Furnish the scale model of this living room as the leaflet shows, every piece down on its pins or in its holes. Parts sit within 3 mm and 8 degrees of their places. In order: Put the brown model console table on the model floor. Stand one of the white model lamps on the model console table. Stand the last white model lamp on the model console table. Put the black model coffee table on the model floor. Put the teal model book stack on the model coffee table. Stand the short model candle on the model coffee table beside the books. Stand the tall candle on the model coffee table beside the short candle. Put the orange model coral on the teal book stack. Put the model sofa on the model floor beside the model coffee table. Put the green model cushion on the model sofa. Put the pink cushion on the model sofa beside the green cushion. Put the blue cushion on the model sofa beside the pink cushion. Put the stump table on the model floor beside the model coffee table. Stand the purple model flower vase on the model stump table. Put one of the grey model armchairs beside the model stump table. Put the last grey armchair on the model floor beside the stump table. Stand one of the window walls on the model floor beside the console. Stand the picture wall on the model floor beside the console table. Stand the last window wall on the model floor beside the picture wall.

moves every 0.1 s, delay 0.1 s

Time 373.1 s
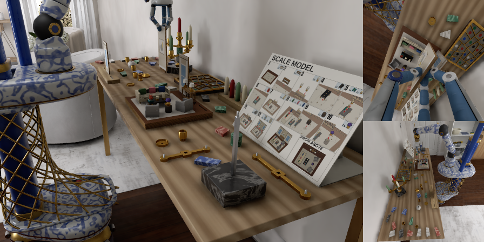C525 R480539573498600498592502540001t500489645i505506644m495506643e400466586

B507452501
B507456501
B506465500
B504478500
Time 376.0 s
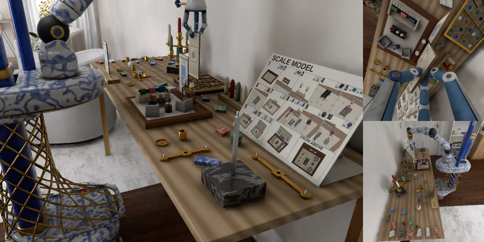C525 R512545557498600499592502540001t500489645i505506644m495506643e433480566

R499525500
R500526500
R500525500
R500523500
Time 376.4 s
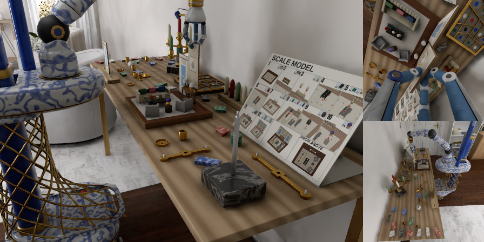C525 R512556557498600499592502540001t500489645i505506644m495506643e434482568

R500519500
R500513500
R499508500
R499503500
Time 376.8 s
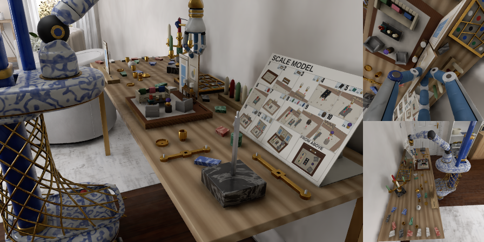C525 R512565557498600499592502540001t500489645i505506644m495506643e435484569

hold
hold
R500501500
R500503501
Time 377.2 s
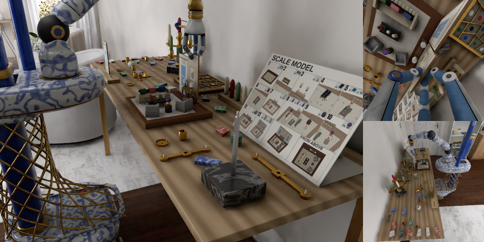C525 R512566557498600499592502540001t500489645i505506644m495506643e435485570

R500505501500499500500
R500506501
R500507501
R500507500
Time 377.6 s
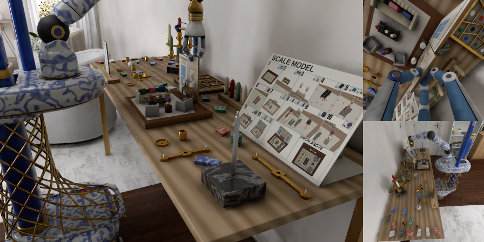C525 R512568557498600499591502541001t500489645i505506644m495506643e435485570

R500506500
R501505501
R501504501
R500502500
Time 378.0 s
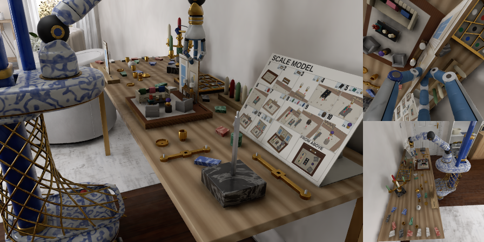C525 R513571558498600499591502541001t500489645i505506644m495505643e436486570

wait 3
R500500500t500511495i489492493m511493493
Rt500499500i499500500m501500500
Ri501500500m499500500
Rt500499500i501501500m499501500
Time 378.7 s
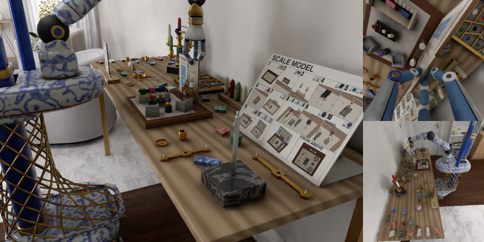C525 R512571557498600499591502541003t500488646i506506644m494506644e436487570

Rt500499499i501501499m499501499
Rt500498499i502501499m498501499
Rt500491500i509504501m491504501
Rt500490500i511504502m490504502
Rt500493501i510504503m490504503
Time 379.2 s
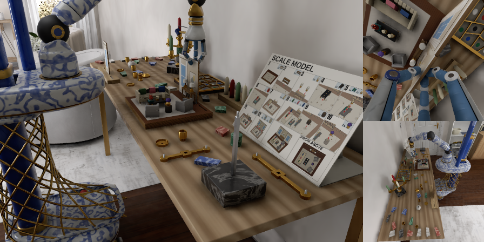C525 R513572558498600499591502541011t500484646i509508644m491508644e436487570

Ri506502502
Ri504501501m496501501
hold
hold
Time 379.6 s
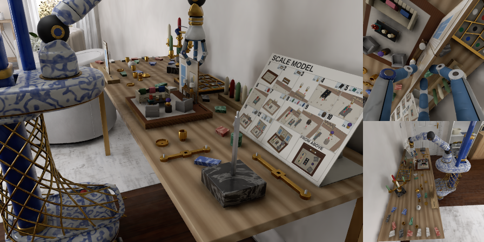C525 R513571558498600499591502541029t500477646i519511647m481512646e436487570

hold
hold
hold
R500497500t500499500
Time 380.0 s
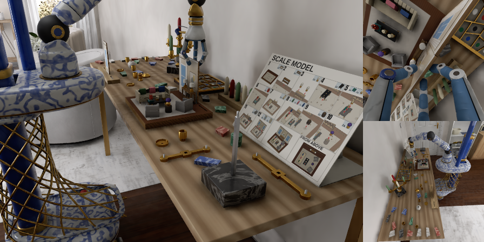C525 R513571558498600499591502541030t500477647i520512647m480512646e436487570

R500493500
R500486500
R500479500
R499471501e494493499
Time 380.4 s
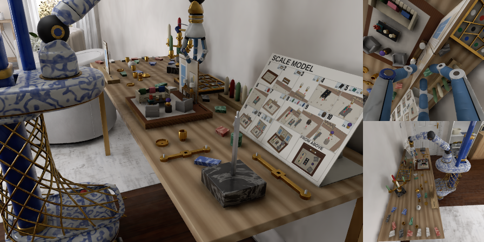C525 R513568558498600499591502540031t500476647i520512647m480512646e436485570

R497466503e492491499
R491470508e487488500
R484478515e482487504
R476487524500500500500e475485509
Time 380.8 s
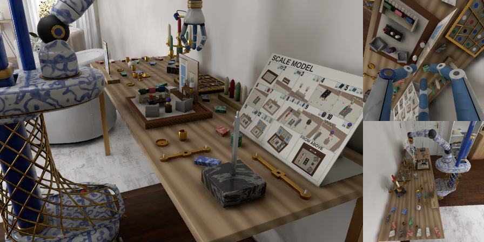C525 R511555559499600499591502541031t500476647i520512647m480512646e432481569

R469495530e470484511
R465500533e468485511
R464502535e468487510
R464502536e468488508
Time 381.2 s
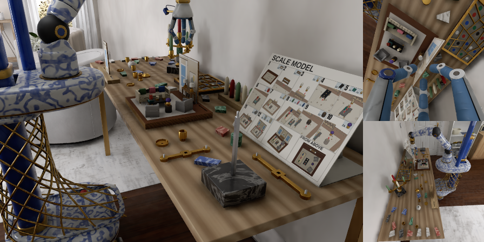C525 R498552572499600499591501541031t500476647i520512647m480512646e419474574

R463502536e469489506
R463502535e471491505
R464503535501501500500e472493504
R464503535
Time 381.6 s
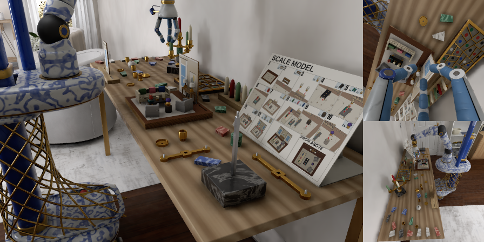C525 R482553589499600499591501541031t500476647i520512647m480512646e405469577

R464502535
R464502535
R463502536
R463502535
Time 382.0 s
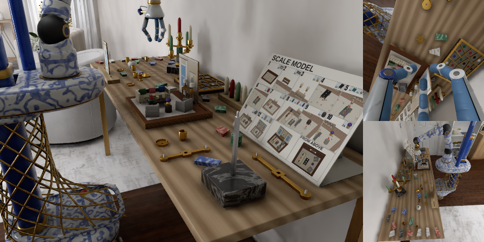C525 R466554605500600500592500540031t500476647i520512647m480512646e393466578

R464502534e480502507
R464502535
R464503536
R464503535
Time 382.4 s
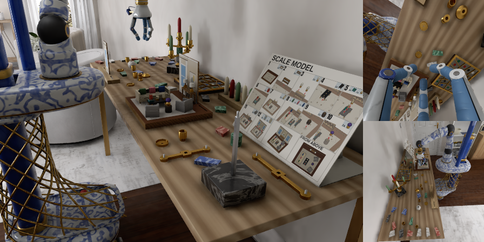C525 R450555621500600500592500540031t500476647i520512647m480512646e384467581

R464502535
R463502536
R464503535e482510512
R464503535501500499500
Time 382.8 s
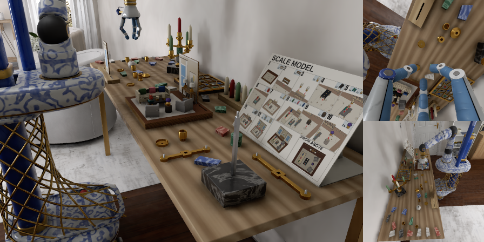C525 R434556637499600500592501540031t500476647i520512647m480512646e377469585

R463502536
R464502535
R465503535
R464503535
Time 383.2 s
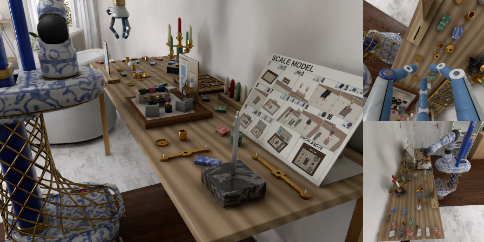C525 R418557654501600500592499540031t500476647i520512647m480512646e370475591

R464502535e488519516
R464502535e489521517
R464503535e492522517
R469503531
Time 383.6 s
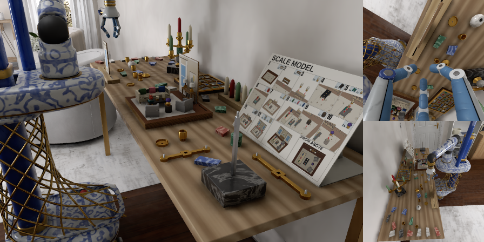C525 R401559670501600500592499539031t500476647i520512647m480512646e365483598

R474502526
R481501518
R488501511
R495500505
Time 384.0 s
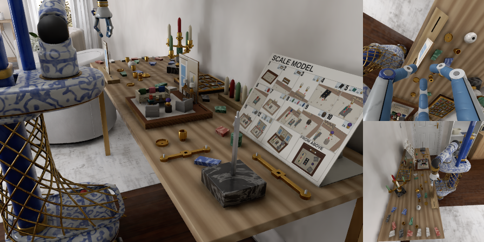C525 R390560682501600500592499540031t500476647i520512647m480512646e365492605

hold
hold
hold
hold
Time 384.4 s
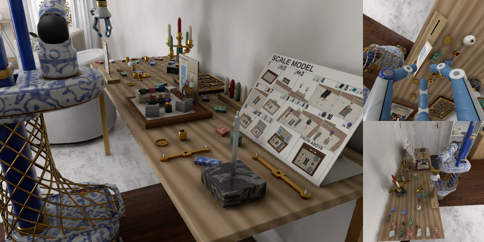C525 R388560683500600500592500540031t500476647i520512647m480512646e365493605

R500505500
R500510501
R500515501
R500519500
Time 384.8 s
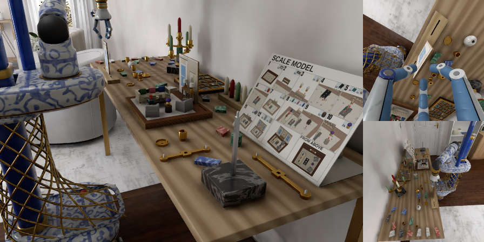C525 R388563684500600500592500540031t500476647i520512647m480512646e364494606

R500518500
R500515500
R500511500
R500508499
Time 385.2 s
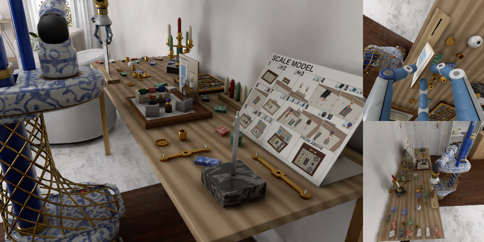C525 R388570684500600500592500540031t500476647i520512647m480512646e364496607

R500504500
R500501500
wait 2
Rt500503500i497498500m502499500
Rt500508500i492496500m507496500
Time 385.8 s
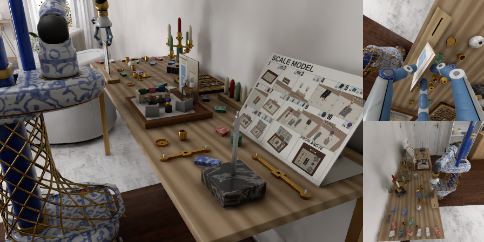C525 R388572684500600500592500540031t500476647i520512647m480512646e363496607

Rt500512500i490494500m510494500
Rt500504499i496498498m503498499
Rt500513494i484490490m516491491
Rt500503500i497498500m503498500
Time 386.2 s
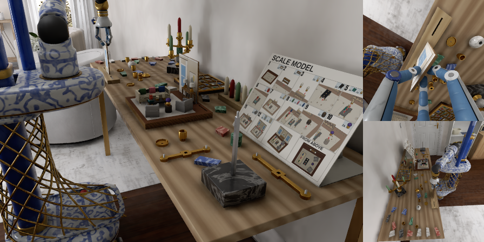C525 R388572684500600500592500540013t500485646i512507646m487507646e363496607

Rt500508497i491495496m509495496
Rt500518489i483488487m517488488
Rt500528480i471481472m528482473
Ri474482474m526482475
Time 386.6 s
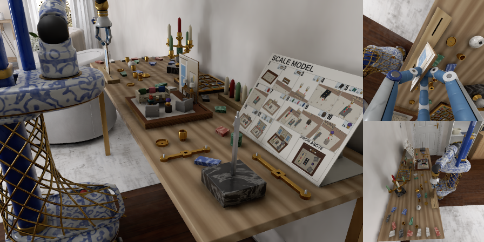C525 R388572684500600500592500540002t500489645i506505643m494505643e363496607

Ri474481475
Ri473482474m527482474
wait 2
R500497500
R500493500
R500486499
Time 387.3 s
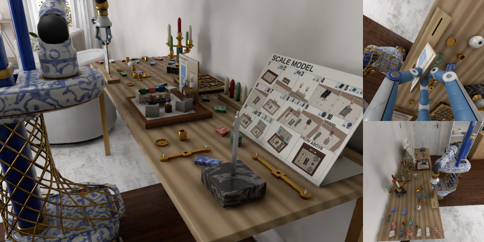C525 R388571684500600500592500540001t500489644i505505643m495505643e364496607

R501479498
R505474493t500526482
R511474486e499484489
R518479477
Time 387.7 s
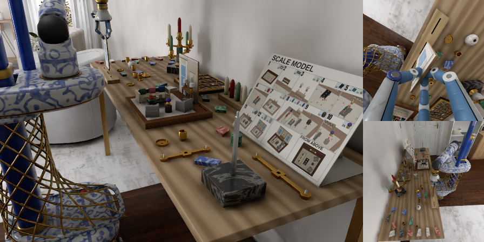C525 R390562681500600501592500540001t500489644i505505643m495505643e364492605

R524486469
R529490463
R531493460
R532494459
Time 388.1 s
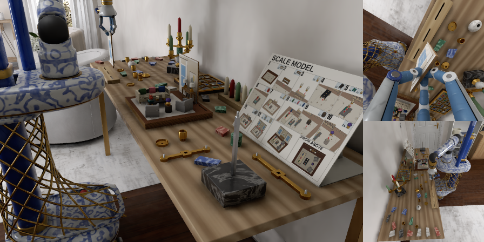C525 R401556667500600501592500540001t500489644i505505643m495505643e364481596

R532494458e506479478
R533494458e507482480
R532495460
R532495459
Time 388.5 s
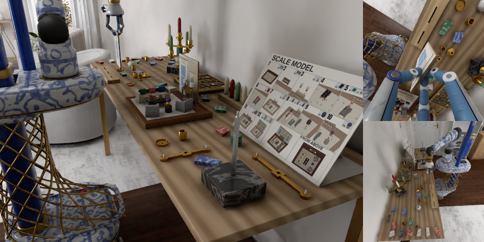C525 R415554648500600501592500540001t500489644i505505643m495505643e368471586

R532494459499500500500
R533494459
R533494459e512489483
R532494459e511491484
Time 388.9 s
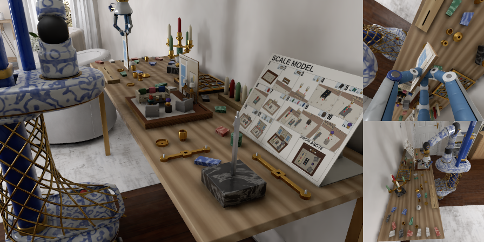C525 R429552629500600501592500540001t500489644i505505643m495505643e374464576

R531495460
R532495459
R532494459
R532494459
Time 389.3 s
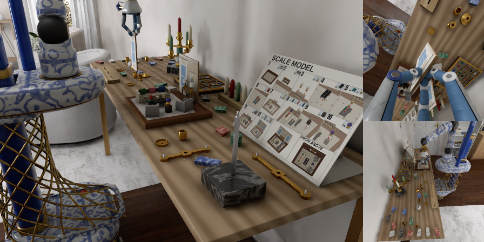C525 R443549611500600501592500540001t500489644i505505643m495505643e379459568

R532495459499500500500e512498493
R532495460e512500497
R532494461e513500498
R532494460e515501499
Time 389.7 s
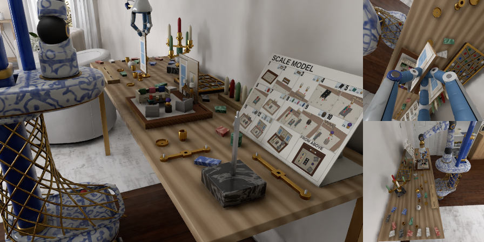C525 R457547592499600500592500540001t500489644i505505643m495505643e385458563

R532495459e516502501
R532495459e518504503
R532495460e521505504
R532495460e524507505
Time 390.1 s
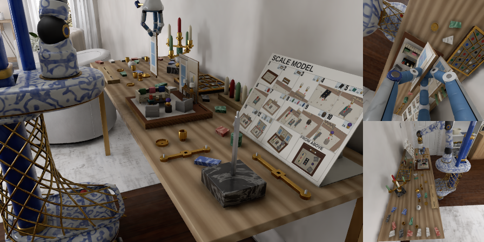C525 R471545574499600500592500540001t500489644i505505643m495505643e393459563

R532494459
R533495459
R533495459500500500500
R533496460
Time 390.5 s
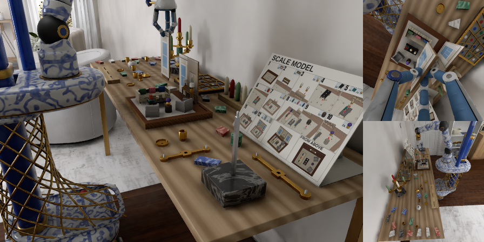C525 R485543555499600500592501540001t500489644i505505643m495505643e405462564

R533497461
R534497461e537518495
R536498462
R536500464
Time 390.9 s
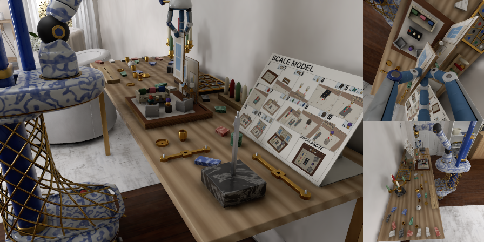C525 R500541537498600500592501540001t500489644i505505643m495505643e421469561

R536501465
R533506475
R529511488
R523518505
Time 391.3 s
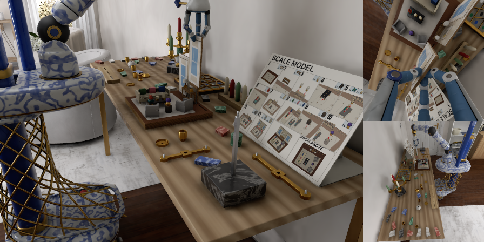C525 R515543524498600500592502540001t500489644i505505643m495505643e438480553

R518524517
R513525522
R508523519
R503517512
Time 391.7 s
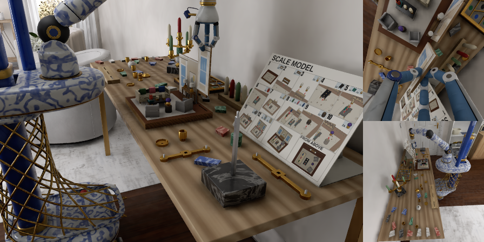C525 R522554530499600500592501540001t500489644i505505643m495505643e445488553

R501510505
R500504501
hold
hold
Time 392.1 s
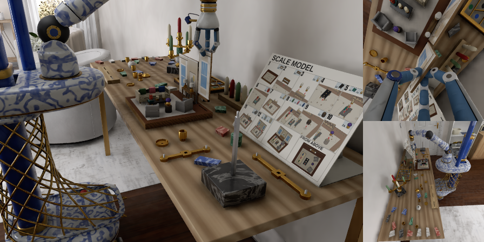C525 R523558533499600500592501540001t500489644i505505643m495505643e446489555

R500501500
R500503500e501503504
R499505501
R499508501
R499509500500500499500
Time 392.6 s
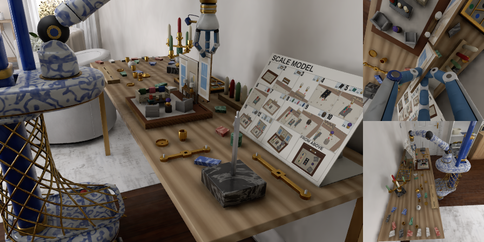C525 R523559533499600500592501540001t500489644i505505643m495505643e446490556

R499509500
R499508501500499499500
R499508501
R499507501
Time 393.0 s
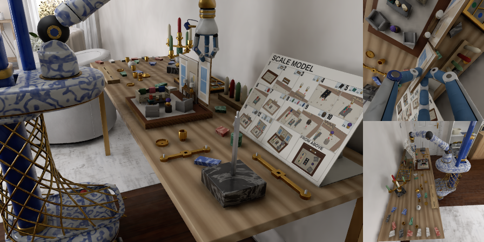C525 R523563533500600500591500540001t500489644i505505643m495505643e445490557

R499504501
R500501500
R500500500
hold
hold
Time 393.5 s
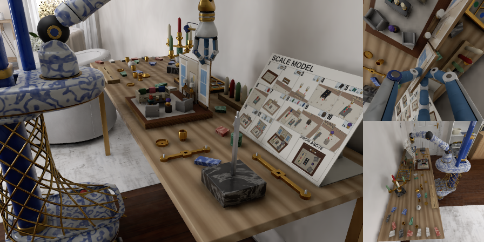C525 R522566533501600500591499541001t500489644i505505643m495505643e445490558

R500500501
R500502501
R500505501
R499506502
R499506501
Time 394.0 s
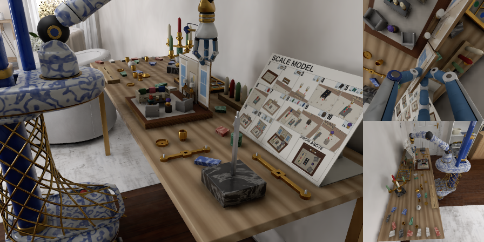C525 R522567534501600500591499541001t500489644i505505643m495505643e446491558

R500506500
R501506500
R500506500
R500504500
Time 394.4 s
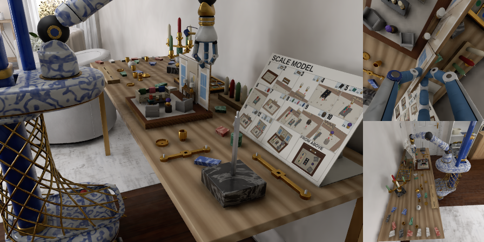C525 R522570534501600500591500541001t500489644i505505643m495505643e446492558

hold
R500500500
R500500500
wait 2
Rt500520488i478485482m522486482
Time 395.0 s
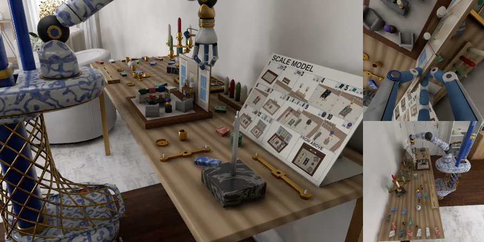C525 R522571534501600500591500541001t500489645i505505643m495505643e446492558

Rt500507496i492495495m508495495
Rt500499500i501500500m499500500
Rt500499500i501501500m499501500
Rt500499500i501501500m499501500
Rt500499499i501501499m499501499
Rt500494500i506503500m494502500
Rt500490501i510504502m491504502
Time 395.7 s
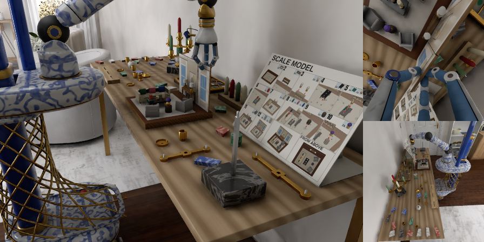C525 R523571534501600500591500541007t500486645i507507644m492507644e446492558

Ri511504503m490504503
Rt500495501m492503502
Ri505501501m495502501
Ri503501501m497501501
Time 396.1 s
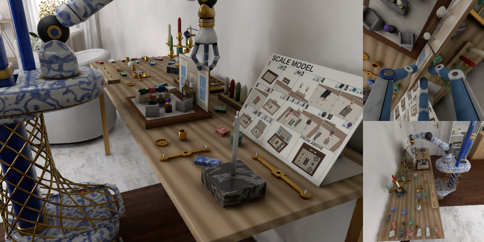C525 R523571534501600500591499541027t500477646i517511646m483511646e446492558

hold
hold
hold
hold
